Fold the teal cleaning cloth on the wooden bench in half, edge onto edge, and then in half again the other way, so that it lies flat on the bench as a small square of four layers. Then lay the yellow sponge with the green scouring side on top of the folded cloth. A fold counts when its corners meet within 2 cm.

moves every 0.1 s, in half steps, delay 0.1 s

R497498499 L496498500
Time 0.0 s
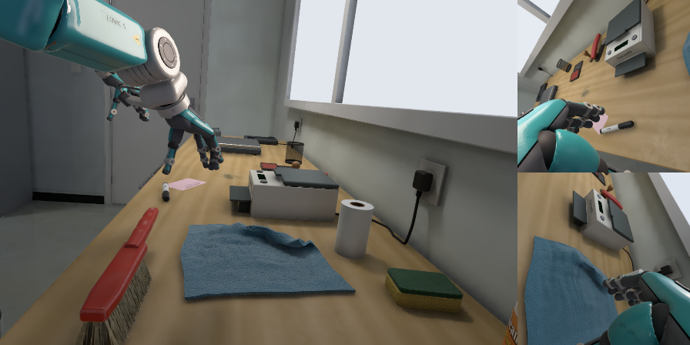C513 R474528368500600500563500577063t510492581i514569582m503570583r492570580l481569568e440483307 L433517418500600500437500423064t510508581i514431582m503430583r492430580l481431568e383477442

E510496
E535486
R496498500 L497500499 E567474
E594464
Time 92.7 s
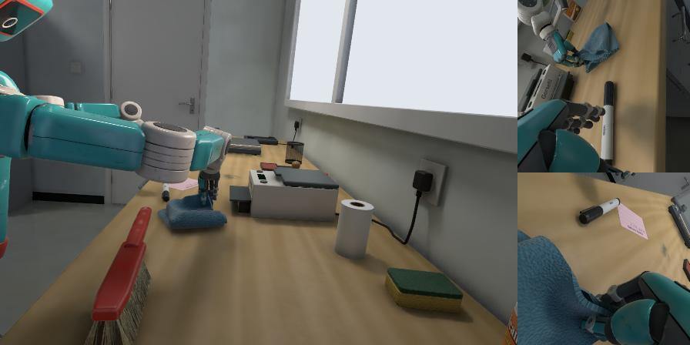C513 R471564434503599488476512596002t510522584i514535583m501534584r492530580l482530572e463523370 L422557474500600500417500556064t510508581i514432582m503430583r491430581l482433568e366522454

Ri497473482
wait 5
R499498496
R498498491502498500500
R496496489502496500500
R495496485498494500500
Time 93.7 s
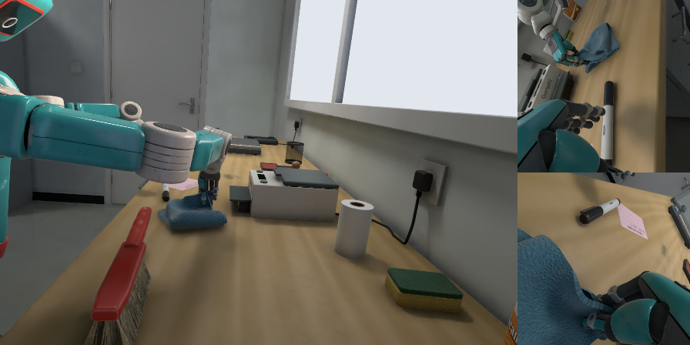C513 R471564434503599488475512596002t511523584i514535583m502534584r492530581l482530572e464524369 L422557474500600500417500556064t510508581i514432582m503430583r491430581l482433568e366522454

R493498480496492499500
R493502480498490500500
R493504482500490500500
R492504486500492500500
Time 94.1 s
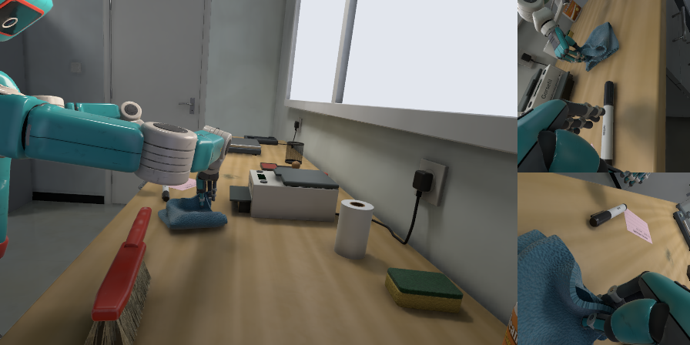C513 R470563431504599487470513594002t511523584i514535583m502534584r492530581l482530572e464523367 L422557474500600500417500556064t510508581i514432582m503430583r491430581l482433568e366522454

R494504489
R497502493500498500500
hold
hold
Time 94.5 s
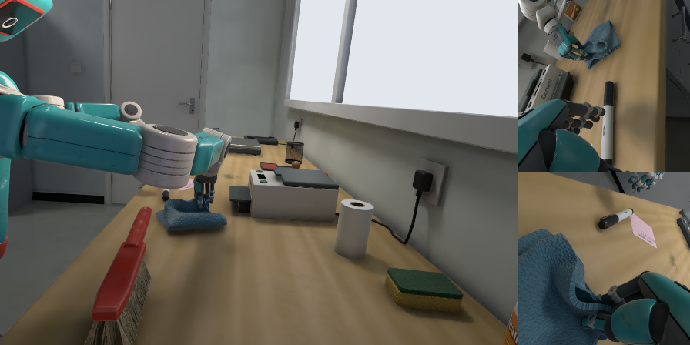C513 R469564429504599488466513593002t511523584i514535583m502534584r492530581l482530572e465524365 L422557474500600500417500556064t510508581i514432582m503430583r491430581l482433568e366522454

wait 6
R496498497t506542469i498479487m501489493r499502501l498503501
Rt501521491i499499499m500508499r498517503l495516502
Rt499490500i500524501m500524500r497530501l497530499
R496496497t499471499i500529500m500530499r499530499l501530496
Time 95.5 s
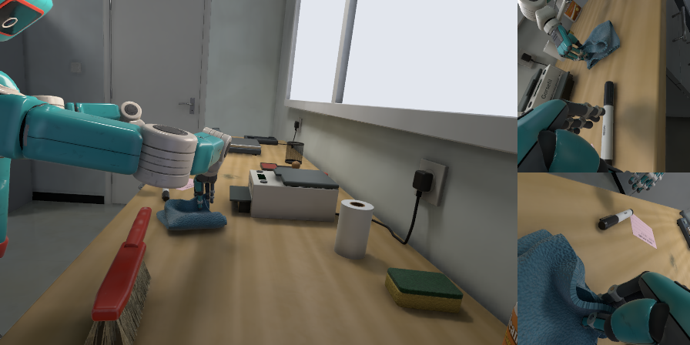C513 R469564429504599488466513593003t511524583i514537584m502536584r490534582l480535574e465524365 L422557474500600500417500556064t510508581i514432582m503430583r491430581l482433568e366522454

Rt499463498i500530497m501528498r502521497l503520495
Rt500475497i500515497m500514498r503511498l502510496
Rt500492498i500504499m500504499l502504498
Ri500499500m500499500l501502499
